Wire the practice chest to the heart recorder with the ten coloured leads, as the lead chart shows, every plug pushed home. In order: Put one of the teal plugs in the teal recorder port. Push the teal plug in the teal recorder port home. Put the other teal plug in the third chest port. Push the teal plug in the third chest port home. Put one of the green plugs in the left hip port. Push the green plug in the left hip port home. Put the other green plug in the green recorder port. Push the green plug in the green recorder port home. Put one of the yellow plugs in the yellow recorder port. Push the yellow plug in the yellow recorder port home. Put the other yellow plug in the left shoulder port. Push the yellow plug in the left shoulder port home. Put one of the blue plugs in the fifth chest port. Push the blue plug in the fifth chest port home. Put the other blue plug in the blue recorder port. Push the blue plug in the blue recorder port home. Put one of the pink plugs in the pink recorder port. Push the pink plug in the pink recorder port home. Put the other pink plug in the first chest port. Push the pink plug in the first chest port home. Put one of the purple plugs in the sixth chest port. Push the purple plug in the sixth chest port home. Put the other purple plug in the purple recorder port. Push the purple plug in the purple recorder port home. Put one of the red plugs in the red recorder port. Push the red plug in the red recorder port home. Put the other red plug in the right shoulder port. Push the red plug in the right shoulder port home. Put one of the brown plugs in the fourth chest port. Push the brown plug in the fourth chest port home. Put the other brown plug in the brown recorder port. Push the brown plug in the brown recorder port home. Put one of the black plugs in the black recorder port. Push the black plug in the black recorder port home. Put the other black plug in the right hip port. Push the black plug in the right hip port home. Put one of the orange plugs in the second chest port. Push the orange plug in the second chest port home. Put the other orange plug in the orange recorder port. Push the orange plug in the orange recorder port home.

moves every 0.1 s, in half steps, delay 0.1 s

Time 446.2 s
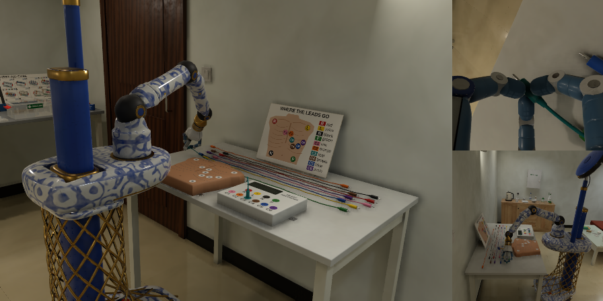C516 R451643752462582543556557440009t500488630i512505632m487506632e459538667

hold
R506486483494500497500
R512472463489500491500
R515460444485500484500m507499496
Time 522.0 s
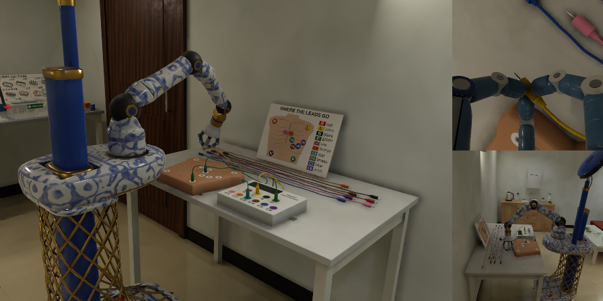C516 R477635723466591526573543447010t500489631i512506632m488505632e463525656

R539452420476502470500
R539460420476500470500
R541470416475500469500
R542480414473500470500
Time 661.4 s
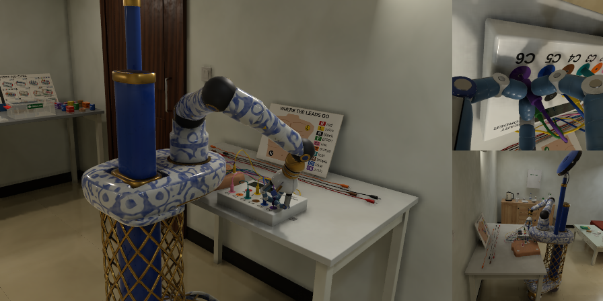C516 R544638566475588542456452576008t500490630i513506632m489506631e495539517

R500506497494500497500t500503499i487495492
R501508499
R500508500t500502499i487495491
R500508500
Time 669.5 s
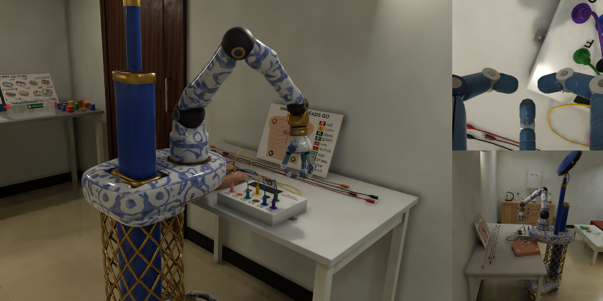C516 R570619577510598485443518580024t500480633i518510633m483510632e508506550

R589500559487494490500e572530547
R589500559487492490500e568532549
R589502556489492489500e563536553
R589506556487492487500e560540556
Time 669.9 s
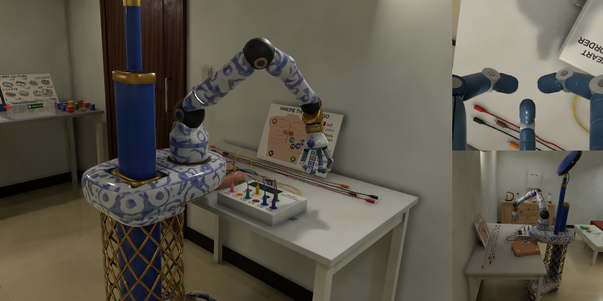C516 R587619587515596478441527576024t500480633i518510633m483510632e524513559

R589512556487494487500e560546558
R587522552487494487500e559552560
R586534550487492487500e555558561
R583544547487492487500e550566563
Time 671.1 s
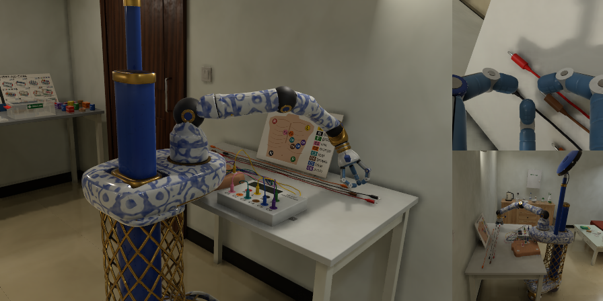C516 R637641617539583460441556558024t500480633i518510633m483510632e552554599

hold
hold
hold
hold
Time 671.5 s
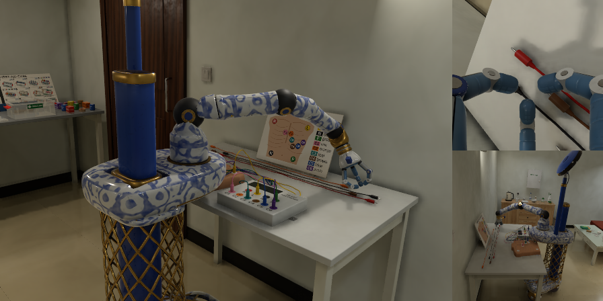C516 R638642617541582460441557557024t500480633i518510633m483510632e552557601

R513512485
R526524472
R534534461
R536536459
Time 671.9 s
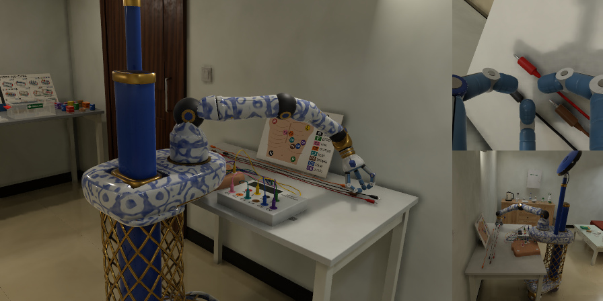C516 R642646613540582460441557557024t500480633i518510633m483510632e552560601

R524530470
R510524487
R503520497
R500518500
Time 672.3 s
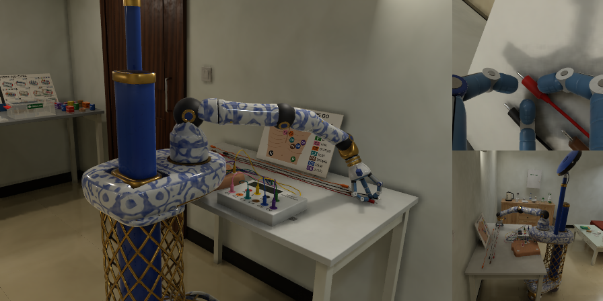C516 R646652608540582460441557557024t500480633i518510633m483510632e552570602

R500512500499500499500
hold
hold
Ri499501500m499501501
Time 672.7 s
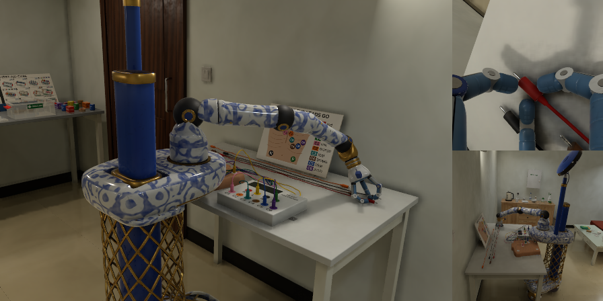C516 R646654608541582460441558557023t500480633i518509632m483509632e552572603

Rm499502501
hold
hold
Rm499502502
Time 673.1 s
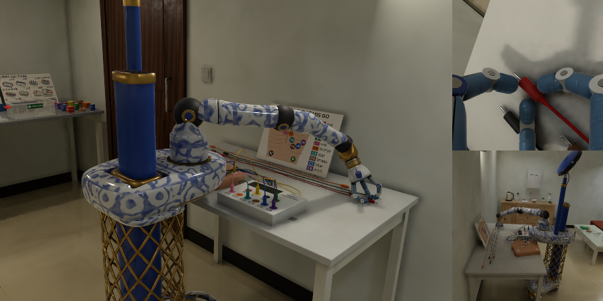C516 R646654608541582460441558557024t500480633i518510632m483509632e552572603

Rt500505500i495498500m504499501
R499504499500498500500m504498501
R499506499t500505500m504498500
R500508497t500504500i496498500m505498500
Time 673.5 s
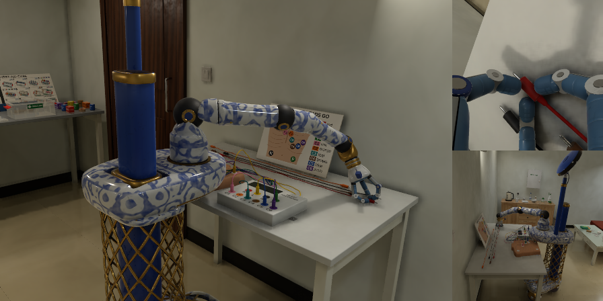C516 R646654608541582460441557557016t500484633i514508632m485507633e552571603

Rt500504500i496498501m505498500
R499508499t500499500
R499504499t500501499i498500499m503500498
R500496497t500503497i496499496m505499496e500498492
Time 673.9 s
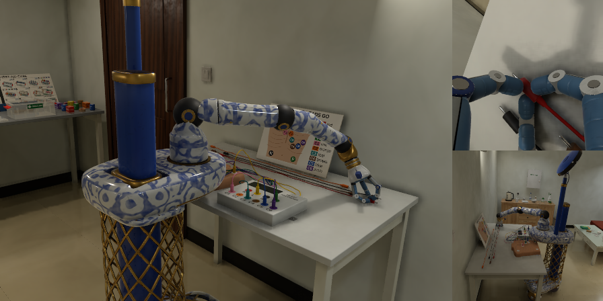C516 R646654608542582460441558557011t500485633i512505633m488505634e552571602

R500480497e502486487
R499458499t500503498i495498496m505498496e502466484
R496436501e499446482
R494414500t500501500e497432477
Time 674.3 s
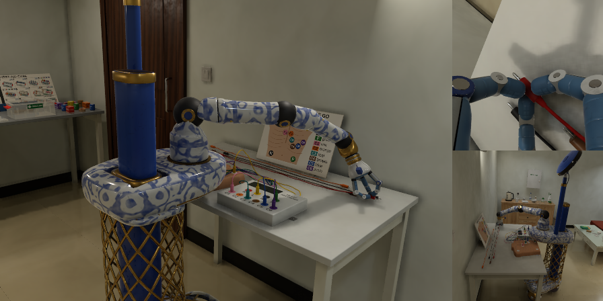C516 R646648608542582460441558557009t500489630i513506632m488505632e553567600

R493402499m506499496
R494402500i494499497
R494416500
R496430499
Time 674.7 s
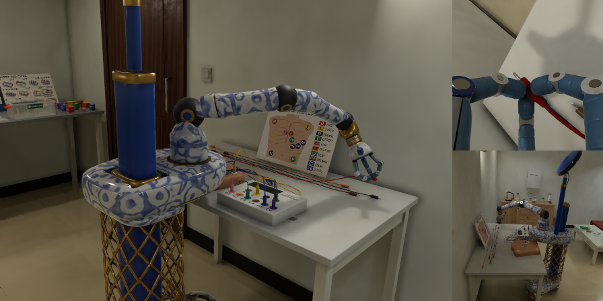C516 R645628608542582460441558556009t500489630i513505632m488505632e552552596

R496452499
R500478500t500500501
R500496500i494499496
hold
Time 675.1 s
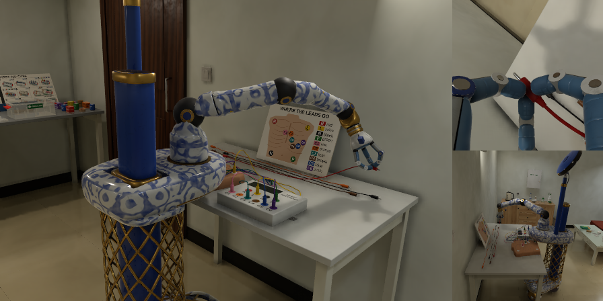C516 R644620608542582460441558556009t500489630i513505632m488505632e550546595

hold
hold
hold
B500502500
Ri494500497m507500496 B499510500
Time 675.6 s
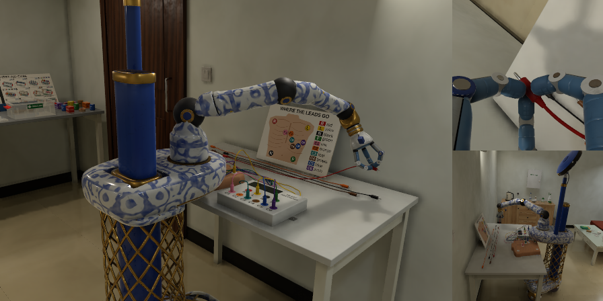C516 R644620608541582460441558556009t500489631i512506632m488505632e550546595

B497521500
B495531500
Rt500499500i493500496m506499496 B495540500
B494546500
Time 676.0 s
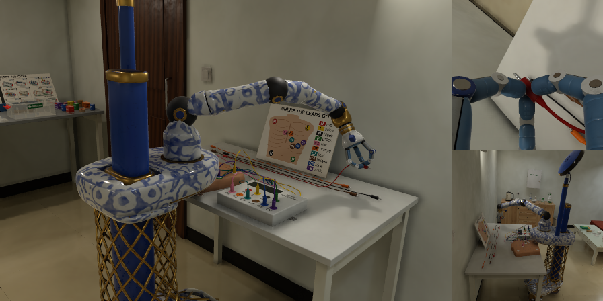C516 R636620614541582460441558556009t500489631i513506632m488506632e543546600

B493549500
Rt500501500i495498497m505498497 B493549500
B494546499
Rt500501499 B495541500
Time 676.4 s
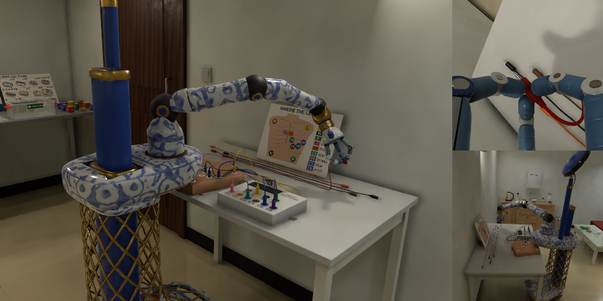C516 R619620627542582460441558556010t500488631i512506632m488505632e527546613

B495534500
B496524500
B498513500
hold
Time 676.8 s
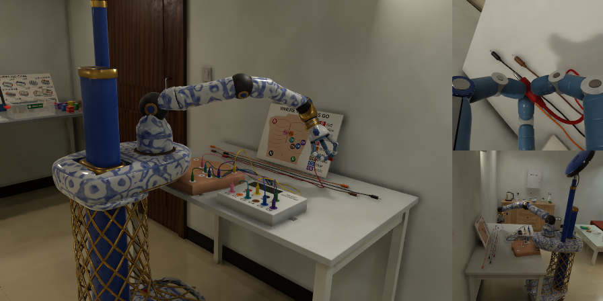C516 R609620634542582460441558556009t500489630i512506632m488505632e515546621

Rt500500501
hold
hold
Ri494499497m506499496
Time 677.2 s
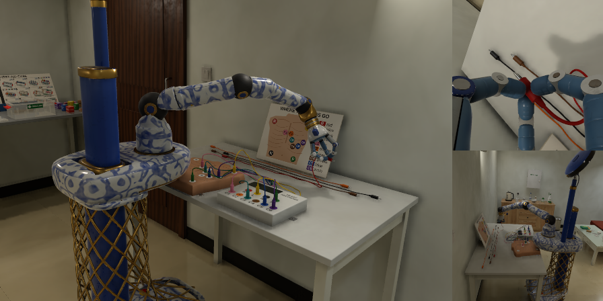C516 R608620635541582460441558556009t500489631i512505632m488505632e514546622

hold
hold
R479498493506510506500i494500497
R458498483513520513500
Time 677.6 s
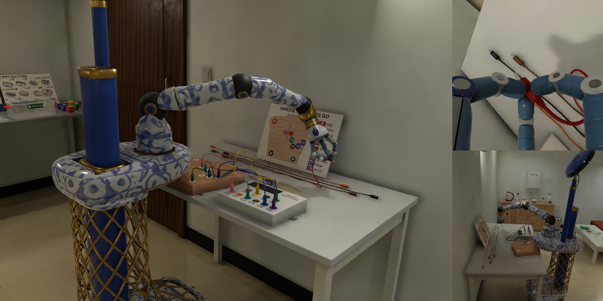C516 R608620635541582460441557557009t500489631i512505632m488505632e514546622

R444498477518526516500
R434500476523530517500
R432498474525530517500
R431498473527530519500
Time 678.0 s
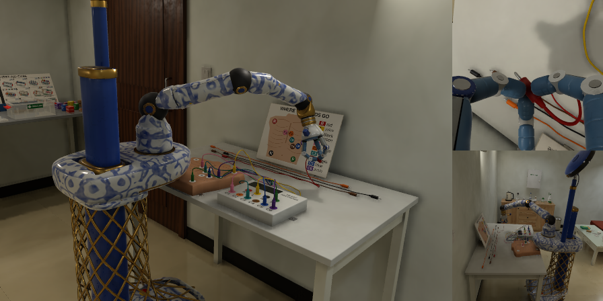C516 R595620630524591466449542575009t500489631i512506632m488505632e512540615

R429498471528532517500e481478432
R428500473528532514500e475476426
R429500471528532512500m506500496e471476425
R429498471528532512500
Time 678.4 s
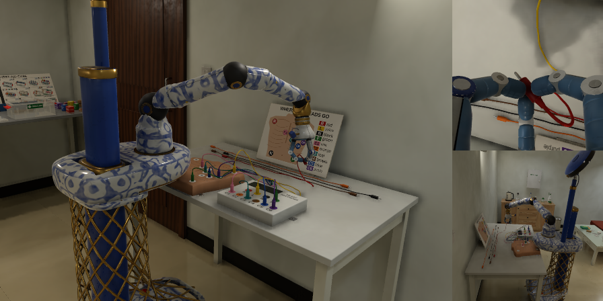C516 R581620625510597479463523590009t500489631i512506632m488505632e508534600

R428500473530532510500
R428500473531532509500
R428500470532532507500
R428500470532530504500
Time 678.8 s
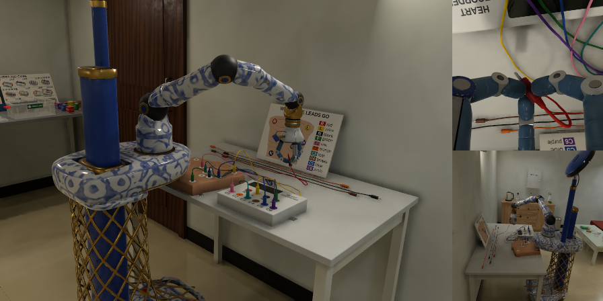C516 R564620619501600501487499599009t500489631i512506632m488505632e498528584

R427500471531530503500m507500496e430486420
R425500473531532500500e423490422
R427500471531532497500e414492424
R427500471531530497500
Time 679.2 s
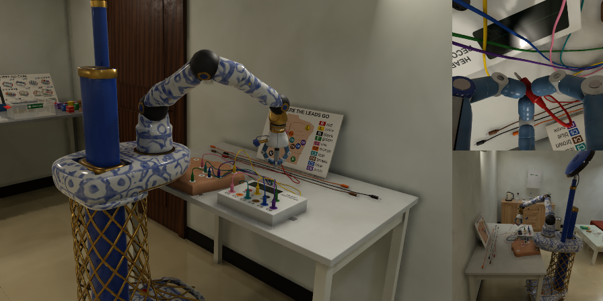C516 R548620613504597523510477597009t500489631i512506632m488506632e483523568

R425500473533530496500
R427504471531532495500
R432516474528532492500i494499496
R441528480527528490500
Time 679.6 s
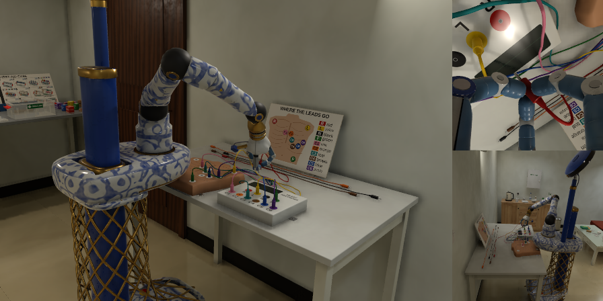C516 R533620608516590542530456584009t500489631i512506632m488506632e462522554

R459546487524524490500
R475558491517518492500
R487554496509510497500
R496542499t500501500i494497497m506498497
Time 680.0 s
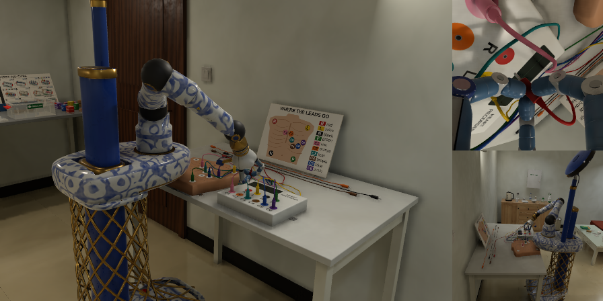C516 R525630605529581551540441571009t500489631i512506632m488506632e449530545

R500524500500500500500
hold
Rt500502499
Rm507498496
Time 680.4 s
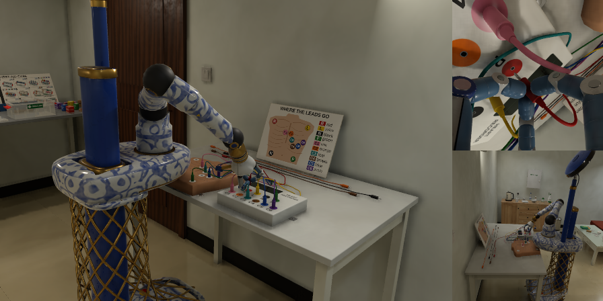C516 R525635605529581551540441570009t500489631i512506632m488505632e450534544

R500500500
R497504500
R496508501
R499508501
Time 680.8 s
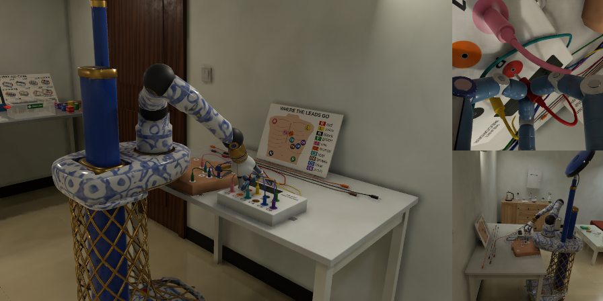C516 R525635605529581551540441570008t500490630i512505633m488505633e450534544

R501506501
R506506503
R508506503
hold
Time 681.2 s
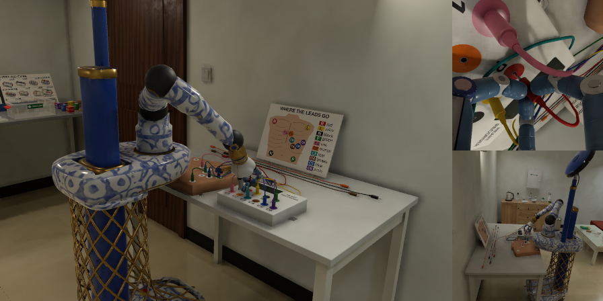C516 R526637606529581551540441570008t500490630i512505633m488505633e452534544

R501504501
hold
R500502500
hold
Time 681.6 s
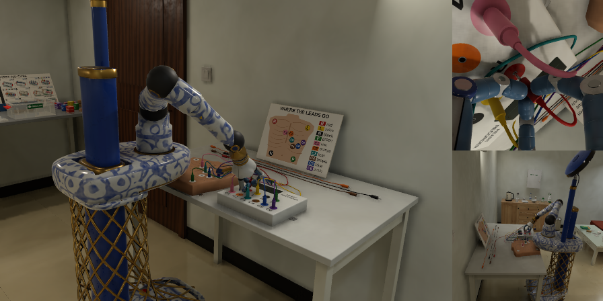C516 R526637606529581551540441570008t500491630i512505633m488505633e453535544

hold
hold
hold
hold
R499502501
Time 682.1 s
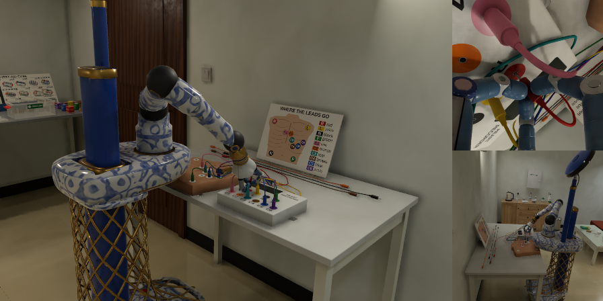C516 R526637606529581551540441570008t500491630i512505633m488505633e453535544

hold
hold
Rt500500501
hold
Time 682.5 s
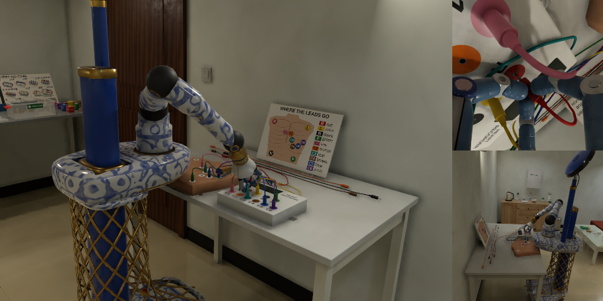C516 R526638606529581551540441570008t500491629i512505633m488506633e453535544

R499500499494500503500t500502499i490496493m510495493
R496500496486500508500t500505497i487494490m514493490
R496500493480500511500i486494490
R497500491479500513500
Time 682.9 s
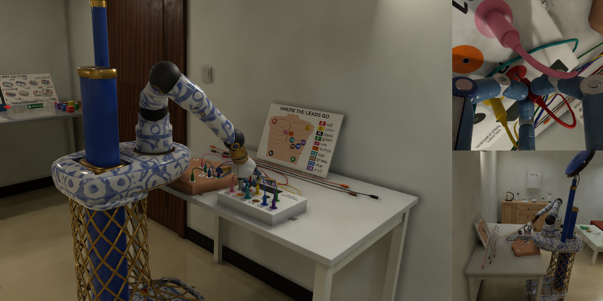C516 R525638605527584547542446573007t500492629i512505632m488505633e456530547

R499502493482500510500
R499504496
R499506499t500503499
R499510499
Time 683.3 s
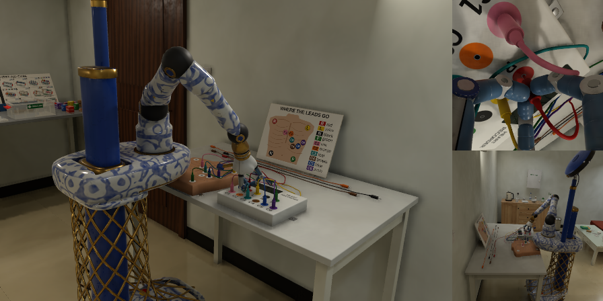C516 R525638604521590537545457579006t500493628i512505632m488504633e463521555

hold
Rt500503499
R500504500m515494489
hold
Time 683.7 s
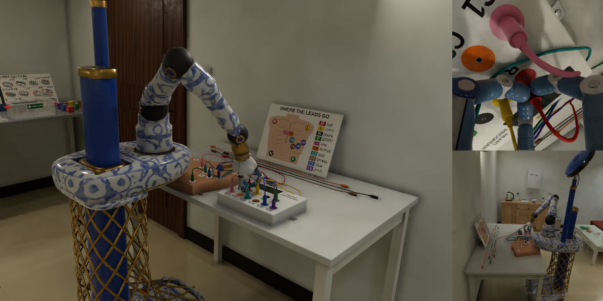C516 R524639604521591537545458579006t500494628i512505633m487504633e463522555

Ri486493490
Rt500505498i483492488m518493487
R500502500t500506497i483492487m519492486
R500500500t500504497i484493488m517493487
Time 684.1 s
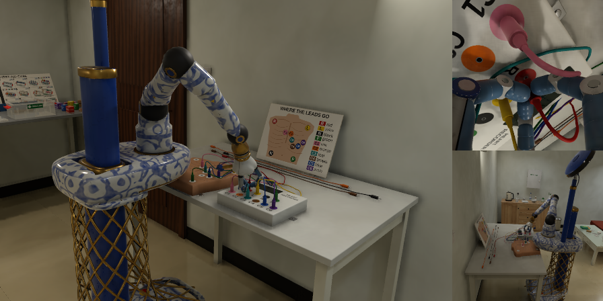C516 R524639604521591537545458579006t500494628i512506633m487504633e463522555

Rt500498501i491497494m510497493
Rt500491503i500502498m501503497
Rt500488504i503504500m497505499
Rt500489504i503504500m497506500
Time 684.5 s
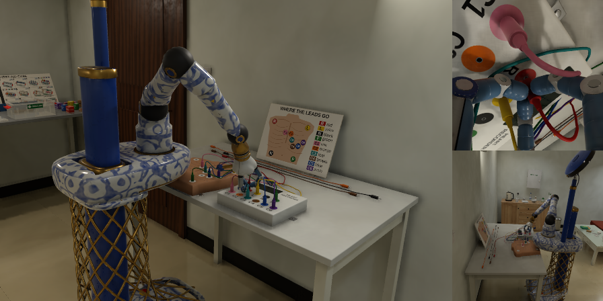C516 R524639604521591537545458579010t500489630i513506632m487505632e463522555

Rt500493502i503503500m497504500
Rt500496501m498502500
Ri501500500m499500500
hold
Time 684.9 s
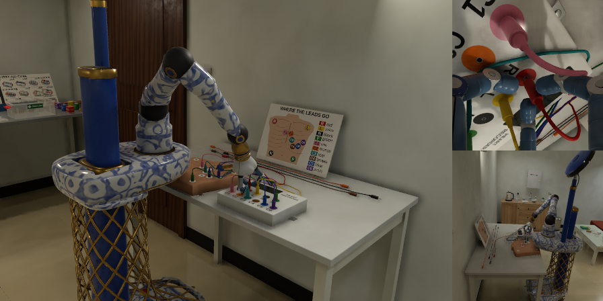C516 R524639604521591537545458579021t500481633i516509632m485510632e463522555

hold
R500500503493500504500i499500500
R501498504479500513500t500501500
R504496507469500517500e563446590
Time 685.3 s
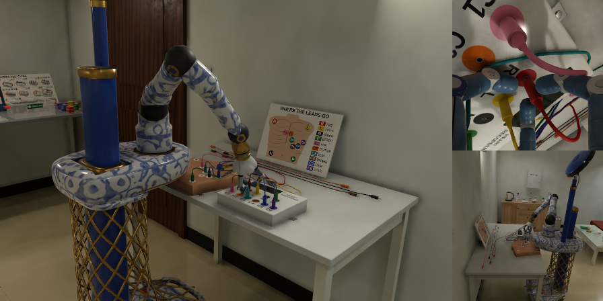C516 R524639604519593533546462580022t500480633i516509632m484509632e465520557

R506496509466500520500t500502500m501500500
R504496507466500520500
R504496507466500520500
R504496504472500514500
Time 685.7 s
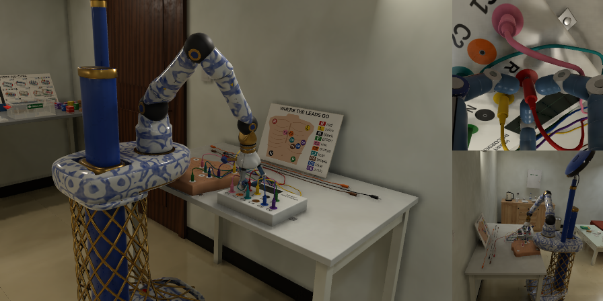C516 R524639605505599510549489587020t500482633i515509632m485509632e478511576

R503498503484500507500
hold
hold
Rt500505499i496497500m504497500
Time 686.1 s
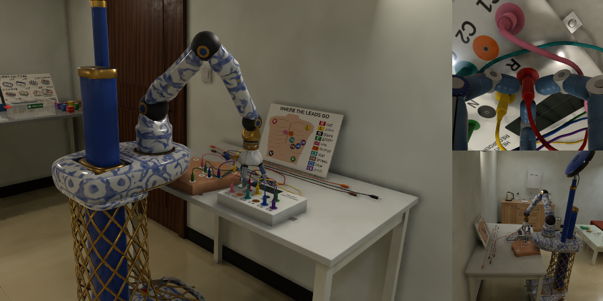C516 R525639605500600500549500587020t500482633i515509632m485509632e483509585

hold
Rt500505500
Rt500504500i496498500m504497500
Rt500499500i500500501m504498500
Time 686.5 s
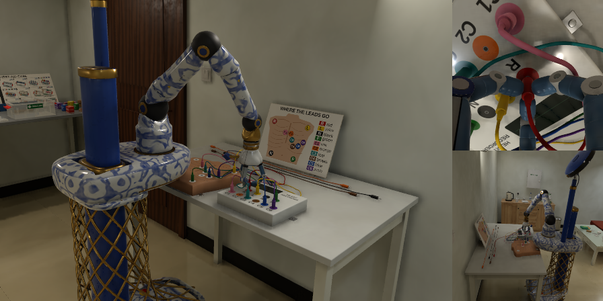C516 R525639605500600500549500587011t500487632i512507633m488507632e483509585

Rt500502498i496498497m504498497
Rt500510494i487492490m512493490
Rt500516489i480489482m519489482
Rt500512492i483491487m515491487
